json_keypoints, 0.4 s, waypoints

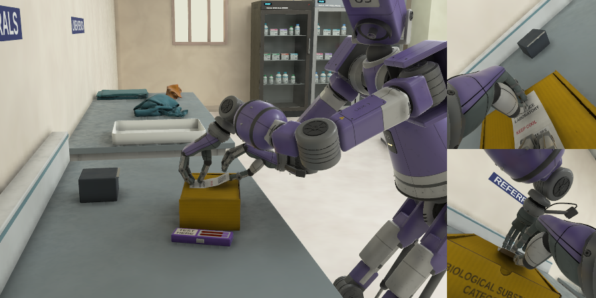R 509 -2 919, 81 -6 -58, 57 -11 81, 16, tips 15 31 124, 21 62 125, 4 62 125, -13 63 122. L 600 -17 899, 2 -1 -100, -99 16 -2, 6, tips 15 -37 124, 21 -58 125, 4 -58 125, -12 -60 122. Base. Camera 729 1326 1311, -15 -96 -24, -99 15 0
{"right": {"points": [411.7, 4.9, 988.4, 498.8, -0.1, 904.0, 519.3, -4.2, 933.0], "thumb": [15.2, 31.3, 124.1], "index": [20.5, 61.9, 125.0], "middle": [4.3, 62.1, 124.8], "ring": [-13.0, 62.9, 121.6]}, "left": {"points": [598.1, -16.0, 1019.5, 587.1, -14.8, 899.2, 613.1, -19.1, 899.7], "thumb": [15.5, -36.9, 123.8], "index": [21.0, -58.1, 124.5], "middle": [3.9, -58.3, 124.9], "ring": [-12.4, -59.7, 121.8]}, "base": [0.0, 0.0, 0.000]}

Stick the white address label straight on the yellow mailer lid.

{"right": {"points": [412.5, 5.2, 987.4, 500.0, -0.2, 903.5, 520.3, -4.4, 932.6], "thumb": [15.3, 31.4, 124.1], "index": [20.5, 62.0, 125.0], "middle": [4.3, 61.4, 124.9], "ring": [-13.0, 63.1, 121.6]}, "left": {"points": [599.4, -16.9, 1018.5, 590.5, -15.6, 898.4, 610.3, -18.9, 898.6], "thumb": [15.5, -43.7, 121.4], "index": [21.0, -54.9, 124.1], "middle": [3.9, -56.7, 124.1]}, "base": [-0.2, -0.7, 0.000]}
